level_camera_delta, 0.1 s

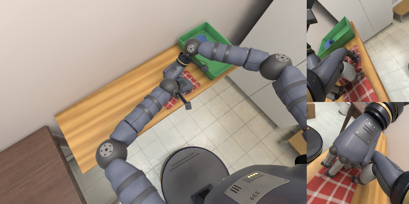R 93 735 369, 0 100 0, -77 0 -64, 52, tips 14 13 125, 24 81 125, 6 80 125, -10 40 66, -21 39 59. L 145 735 312, 0 100 0, -78 0 -62, 41, tips 15 -20 124, 23 -75 126, 6 -77 125, -10 -40 66, -21 -39 60. Base. Camera 751, -1 94 34, 100 1 0

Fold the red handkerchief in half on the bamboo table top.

R501505501500500499502t500499500i500500500m500502500r500500500l501500500 L499505500499500500509t500506501i501497500m500499500r500500500l500500500 B500500500
